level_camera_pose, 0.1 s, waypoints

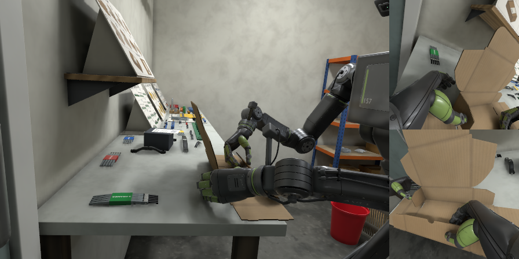R 174 263 794, 23 69 -68, -97 24 -9, 20, tips 17 24 125, 21 59 125, 4 60 126, -12 52 121, -24 54 108. L 82 248 608, -4 42 91, 99 -11 9, 78, tips 15 0 124, 21 -92 125, 4 -93 125, -12 -93 121, -28 -94 107. Base. Camera 1144, 1 19 98, 100 -5 0
R543566448523569432403524491020t500500500i500500500m500500500r500500500l500500500 L521562402496542591599489509078t500500500i500500500m500500500r500500500l500500500 B500500500

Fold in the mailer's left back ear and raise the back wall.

R544568448525569432404525491017t498503499i500501500r499502501l497504501 L520562402496542591599489509075t500497500i500502500m500503500r500503500l500502501
